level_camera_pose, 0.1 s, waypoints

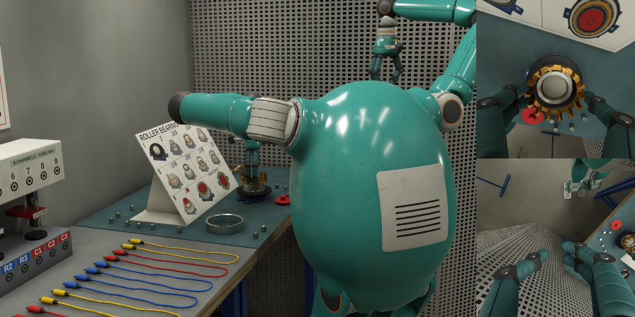R 463 212 1824, 1 100 1, -95 1 -30, 19, tips 0 -19 145, 12 17 146, -12 17 146. L 36 496 1819, -1 100 0, 15 0 99, 82, tips 0 51 145, 12 -47 147, -12 -48 146. Base. Camera 577, -1 24 97, 100 3 0
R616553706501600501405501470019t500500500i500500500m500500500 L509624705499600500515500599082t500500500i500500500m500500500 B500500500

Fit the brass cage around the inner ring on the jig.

Ri500500501m500500501 L509626704499600501516500599067t500489500i500510500m500508500
